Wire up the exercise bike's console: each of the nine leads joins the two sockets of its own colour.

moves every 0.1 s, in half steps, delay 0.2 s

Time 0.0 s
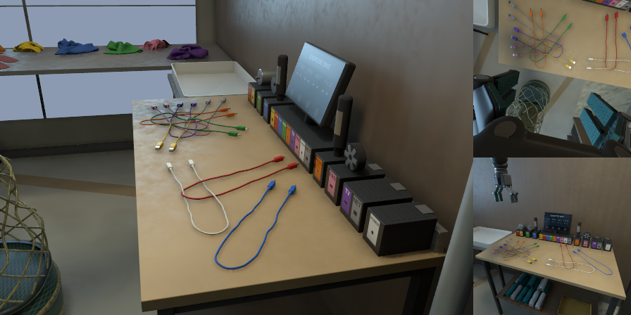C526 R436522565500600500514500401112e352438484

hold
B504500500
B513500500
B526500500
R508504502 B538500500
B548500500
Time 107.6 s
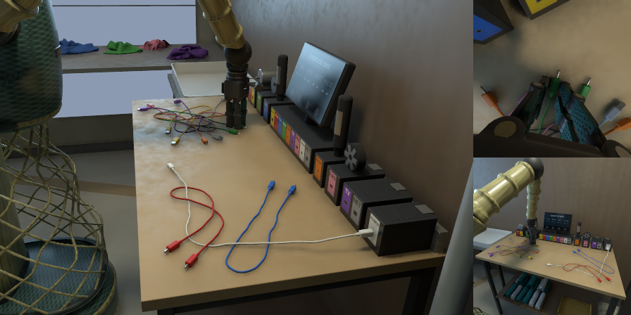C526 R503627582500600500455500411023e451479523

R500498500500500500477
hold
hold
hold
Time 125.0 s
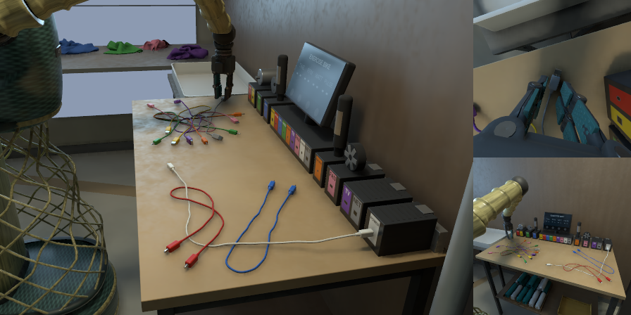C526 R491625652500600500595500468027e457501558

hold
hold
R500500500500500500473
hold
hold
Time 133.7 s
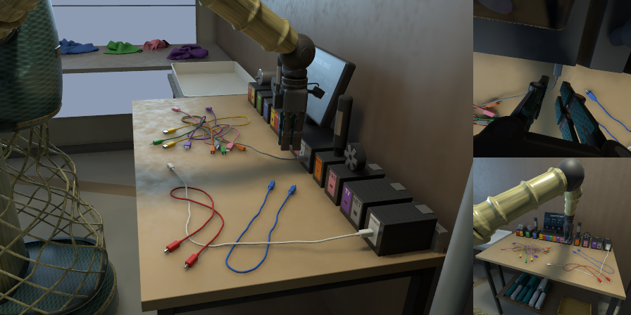C526 R533608506501600500496500400030e439484467

R433498565499586502513e491434568
R437502575499586502500e496440580
R441504578500586500514e498442595
R442502580500586500500
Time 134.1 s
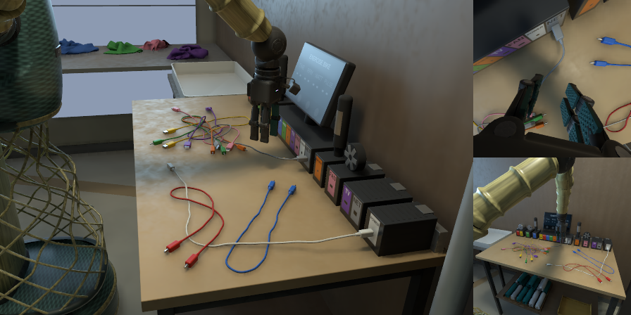C526 R517607518500600500437500422054e436469481

R442506580499584502513
R443512576499580502500
R453524562502564501503e502482589
R469536541502538501500e511502554
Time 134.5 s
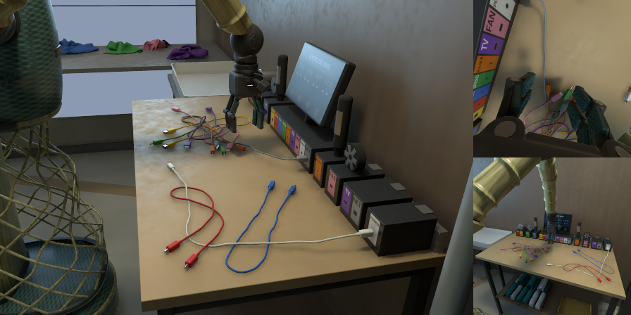C526 R505609534500600500403500475078e435458506

R484536521501516502500e515514529
R494522509e510510511
R497508503500500500500e504504501
Re501500498
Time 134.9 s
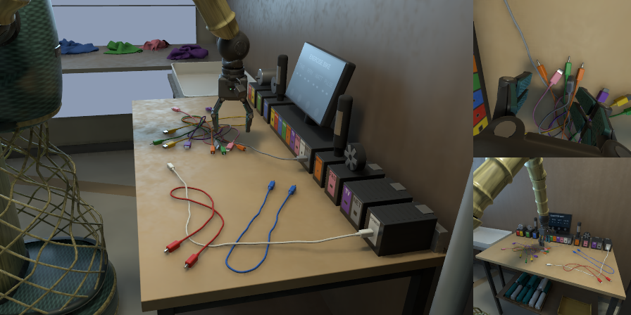C526 R499615542500600500400500500080e437459515

hold
hold
hold
hold
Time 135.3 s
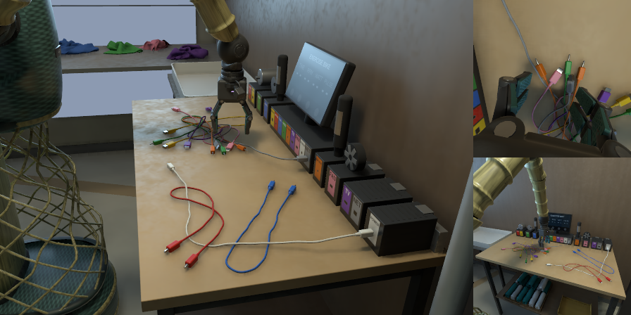C526 R499616542500600500400500500080e437459515

R510504503501486490460
R520510501501474480460
R518512501502470478460
R512512501504470478472
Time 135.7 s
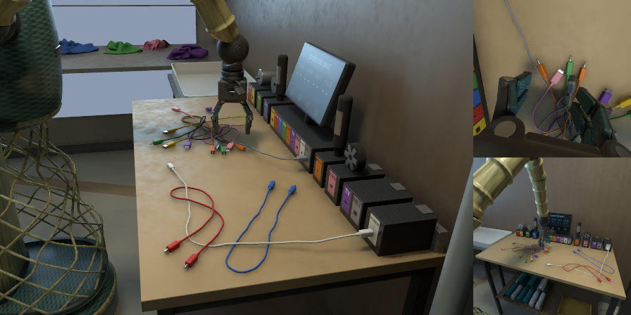C526 R501616542505600501400505493069e437459516

R510510503506470477500
R508510502508470477500
R508508502508470477500
R506508500508470477500
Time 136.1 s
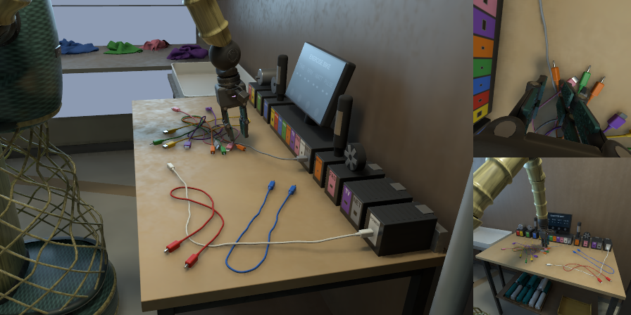C526 R503619543521598507407522472030e437459515

R506504500510470478500
R504502499511470480500
R505500495513470481500
R503500495513472483500
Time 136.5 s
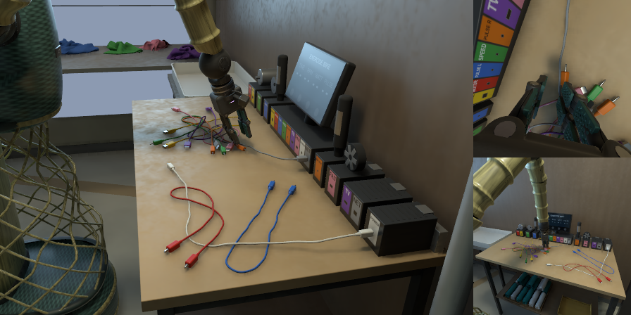C526 R505620543534592519420539454030e437460508

R501504496509482488500
R498506499
R498510501e505506503
R496510499e504504507
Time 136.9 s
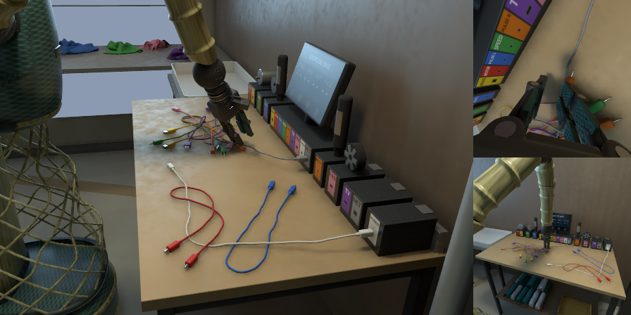C526 R505621542539586532433550445029e437464497

R490508489e501500502
R482510483
R473510478
R471508478499504504509
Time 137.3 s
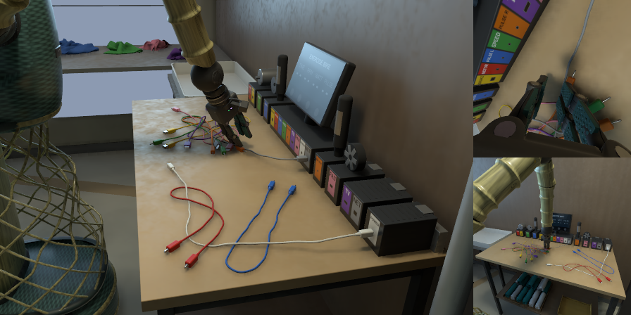C526 R504622541539586532434551445028e438464498

R481496485494520509500
R495486495490536516516
R498480506486544521500
R498478506488546522508
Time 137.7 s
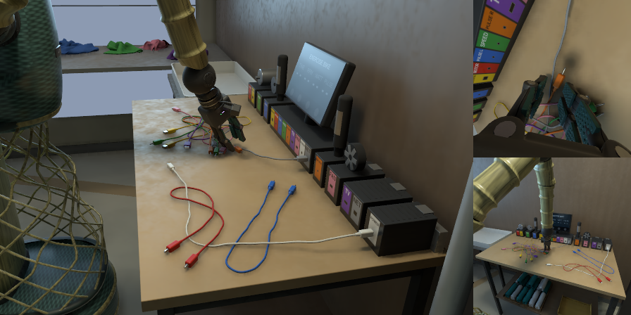C526 R499622537538588527427547450042e436459506

R498480501490546522500
R498484501492546523508
R495486503494544523500e494492530
R493488504496544524508
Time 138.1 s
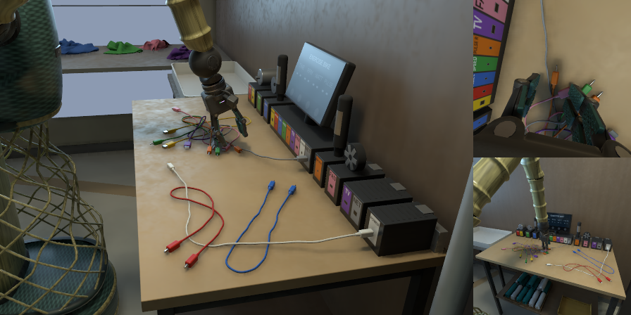C526 R499618537529595508408530476058e433454521

R489490501498544524500
R487494501500546523508
R487498503504546524500
R487500503505540522500
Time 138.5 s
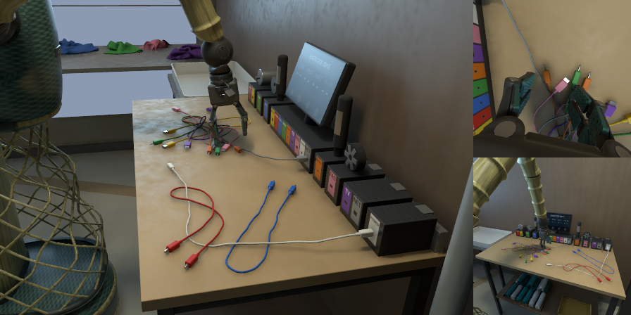C526 R497616537512599499401513508075e434454524

R492502500503524513500
hold
R499498502500502500500
hold
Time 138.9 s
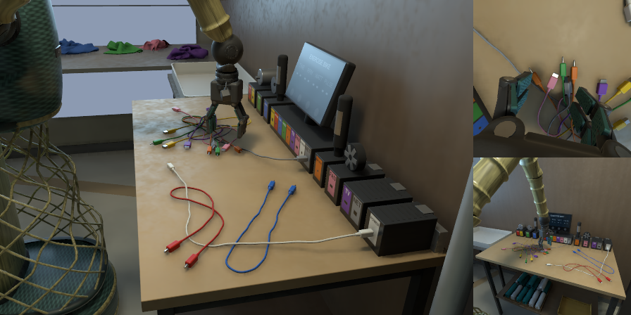C526 R495616538500600500405500532080e435456522

hold
hold
hold
R497508505505502514460e516520463
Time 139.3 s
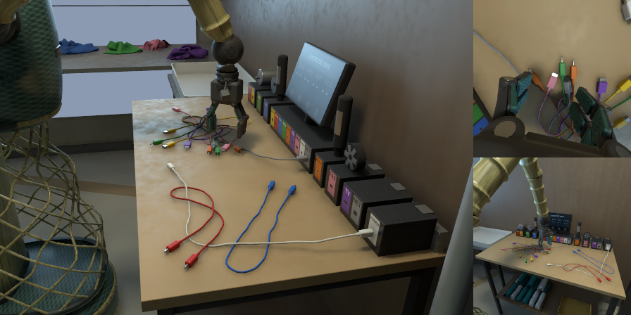C526 R495616538500600500406500533080e435456522

R494516509509506527460
R498520506512508532460
R500518506514508533464
R500512506514506533500
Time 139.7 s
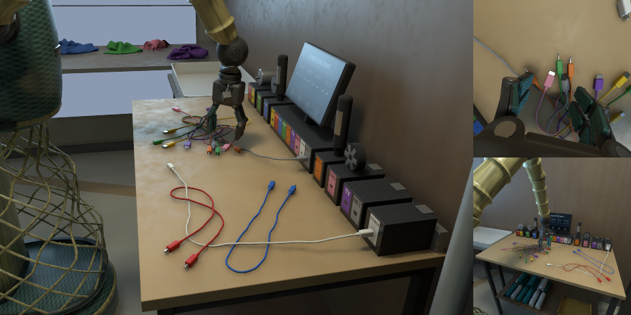C526 R494618539487599505407487535054e440463513

R500508506514506533500
R501506504514508533500
R501504502513508530500e525556459
R502504501508504519500
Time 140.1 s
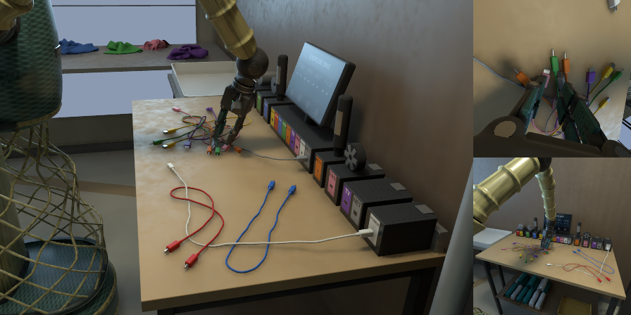C526 R495621540462591517417458537030e447475503

R502506501
R504504501
R507504498
R512508493
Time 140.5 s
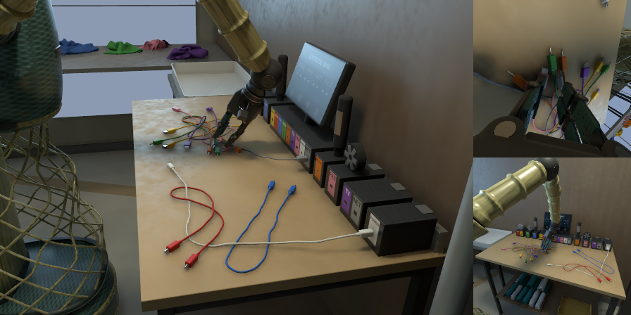C526 R495622540455587521422450537030e450481500

R519510490
R528510487
R533504486499500498512
R519492492493500486500
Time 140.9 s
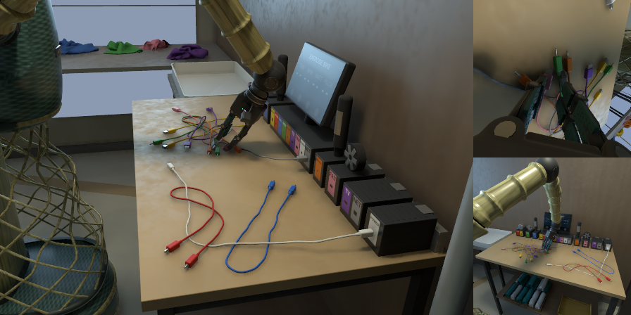C526 R499623539455587521422450537030e451484500

R498476501488500474523
R485468509485500469500
R485468511484500467514e457422538
R487478509486500467500e459430547
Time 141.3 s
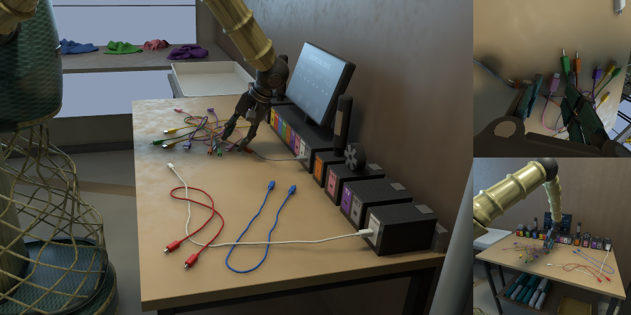C526 R501620537466593516416462539055e446474505

R488486507485500469514e461436562
R486492507485500469500
R485496509485500469500
R490498508490500481500
